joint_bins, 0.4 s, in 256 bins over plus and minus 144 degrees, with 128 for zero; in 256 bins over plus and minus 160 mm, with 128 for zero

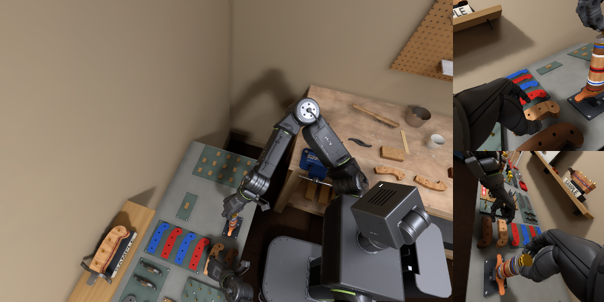R joints 126 36 -120 121 87 -43 47, 457 -39 182, -4 -2 -100, 75 66 -5, 19, tips 10 25 104, 21 56 105, 5 58 104, -8 34 51, -18 33 45. L joints 107 58 -124 128 42 -37 96, 475 122 83, 0 -40 -92, -99 12 -5, 24, tips 13 -14 104, 13 -64 106, 6 -36 62, -8 -34 55, -18 -33 50. Torso joints 740. Base. Camera 409 236 1122, 14 -50 -86, -97 -25 -1

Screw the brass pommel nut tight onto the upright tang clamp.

132 113 127 124 135 109 169 15 128 125 130 128 130 128 128 128 128 128 128 126 128 128 127 128 128 128 128 128 128 128 75 128 128 128 128 128 128 128 128 128 128 128 128 128 128 128 128 128 128 128
